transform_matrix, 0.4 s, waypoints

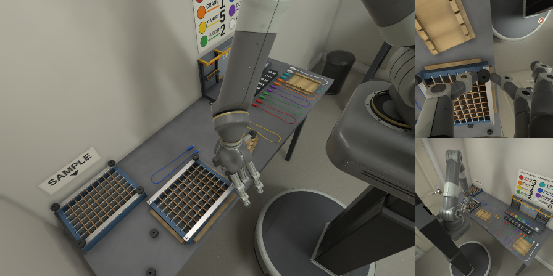R 368 244 897, -4 1 -100, -97 25 4, 22, tips 0 -24 176, 30 99 175, 0 22 178, -30 103 173. Base. Camera 165 565 1556, 43 -47 -77, -79 -61 -7
matrix: -0.250 -0.967 -0.041 0.368 -0.968 0.250 0.010 0.244 0.000 0.042 -0.999 0.897; gripper: 0.022; thumb: 0.000 -0.024 0.176; index: 0.030 0.099 0.175; middle: 0.000 0.022 0.178; ring: -0.030 0.103 0.173
base: 0.000 0.000 0.000

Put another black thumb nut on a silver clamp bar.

matrix: -0.234 -0.971 -0.047 0.362 -0.972 0.234 0.011 0.248 0.001 0.048 -0.999 0.885; gripper: 0.008; thumb: 0.000 -0.012 0.172; index: 0.030 0.098 0.175; middle: 0.000 0.004 0.172; ring: -0.030 0.108 0.170
